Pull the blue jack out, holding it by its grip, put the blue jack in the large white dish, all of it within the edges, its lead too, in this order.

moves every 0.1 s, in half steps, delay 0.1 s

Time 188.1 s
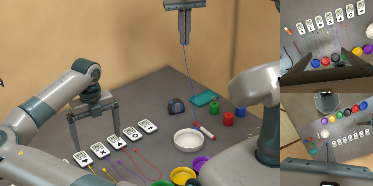C534 R531650539500600500401500490005e608604509 L455710488500600500590500544128e411653416

R502498498500502500500
hold
hold
hold
hold
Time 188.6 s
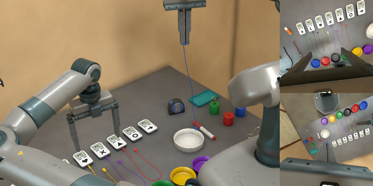C534 R531650539500600500400500490005e608604509 L454710488500600500590500544128e411653416

hold
hold
hold
hold
hold
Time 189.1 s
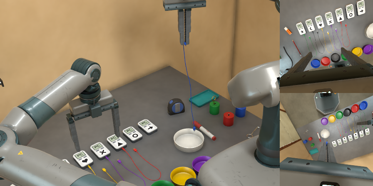C534 R530650539500600500400500490005e608604509 L454710488500600500590500544128e411653416

hold
hold
hold
hold
hold
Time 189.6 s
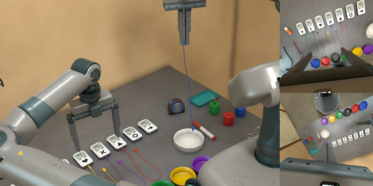C534 R530650539500600500400500490005e608604509 L454710488500600500590500544128e411653416

hold
hold
hold
hold
hold
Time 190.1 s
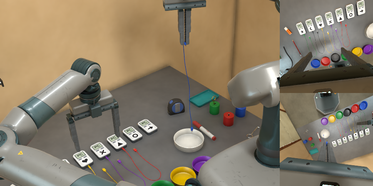C534 R530650539500600500400500490005e608604509 L454710488500600500590500544128e411653416

hold
hold
hold
hold
hold
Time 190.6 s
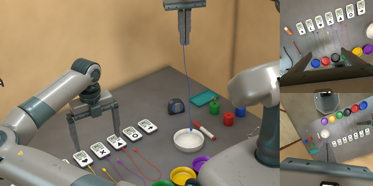C534 R530650539500600500400500490005e608604509 L454710488500600500590500544128e411653416

hold
hold
hold
hold
hold
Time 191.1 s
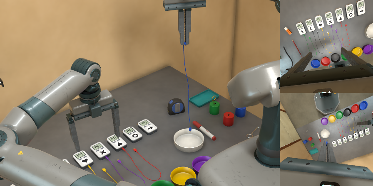C534 R530650539500600500400500490005e608604509 L454710488500600500590500544128e411653416

hold
hold
hold
hold
hold
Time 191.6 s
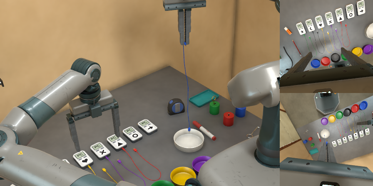C534 R530650539500600500400500490005e608604509 L454710488500600500590500544128e411653416

hold
hold
hold
hold
hold
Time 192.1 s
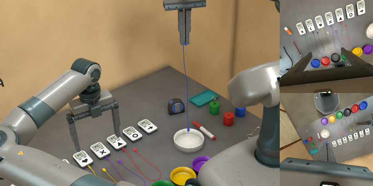C534 R530650539500600500400500490005e608604509 L454710488500600500590500544128e411653416

hold
hold
hold
hold
hold
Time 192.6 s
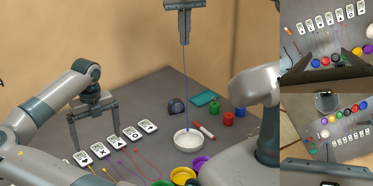C534 R530650539500600500400500490005e608604509 L454710488500600500590500544128e411653416

hold
hold
hold
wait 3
R496504499
R488510500
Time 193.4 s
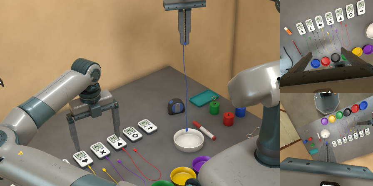C534 R530650539500600500400500490005e608604509 L454710488500600500590500544128e411653416

R484520501
R482528501
R486536500
R490538500
R496538499
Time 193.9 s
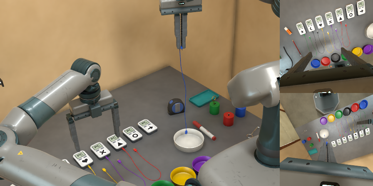C534 R527654539500600500400500490005e606606510 L454710488500600500590500544128e411653416

R493532495500498500500
R479518483500484500500e478506502
R462506468500470500500
R456498443500458500500
R465496423500454500500
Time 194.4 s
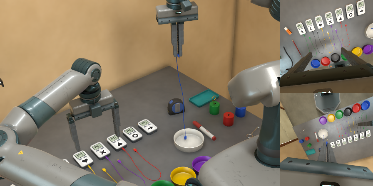C534 R524661537500600500401500483005e603608511 L455710488500600500590500544128e411653416

R490500406500452500500
R520504401500452502500
R551512408498454502500
R576518424498454500500
R595526449498454500500
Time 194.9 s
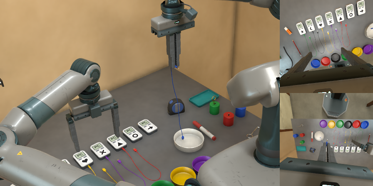C534 R521661519500600501413501450005e606606510 L454710488500600500590500544128e411653416

R604534476498454498500e594532519
R605540507498454498500e595542521
R598546530498454498500
R582548551498454498500
R566550566500452500500
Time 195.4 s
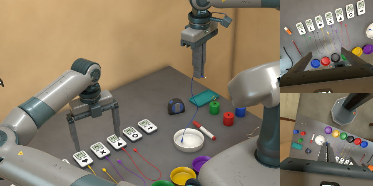C534 R542669515500600500435500424005e626613514 L455710488500600500590500544128e411653416

R547550573500452500500
R535550573502454500500
R522546569502454500500
R515540564502454500500
R512536559502454500500
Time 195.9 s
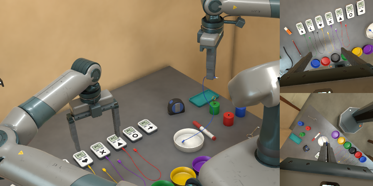C534 R552680530500600500465500406005e636626519 L455710488500600500590500544128e411653416

R511532555502454500500e496530513
R512530557500454500500e494526511
R508526559500452500500
R503526564500452500500
R496524570502452500500
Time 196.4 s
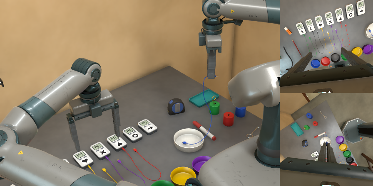C534 R554687543500600499499499400005e636632521 L455710488500600500590500544128e411653416

R480526576502454500500
R464526577502454502500
R441532571502454502500
R421536562502454502500
R399542541502454500500
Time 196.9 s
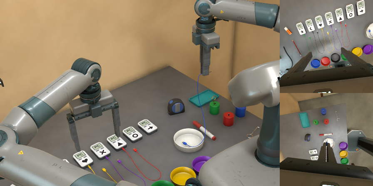C534 R549693559500600499533499406005e627638525 L455710488500600500590500544128e411653416

R385546517502452500500
R382550483504452499500
R384552453504452501500
R402556423502454502500e431524498
R423556403500454502500
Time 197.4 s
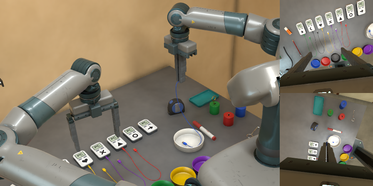C534 R526704562501600500564499423005e604644526 L454710488500600500590500544128e411653416

R451558391498454502500
R477556386498454502500
R502554394498454500500
R521550405498454500500
R530546424498452500500
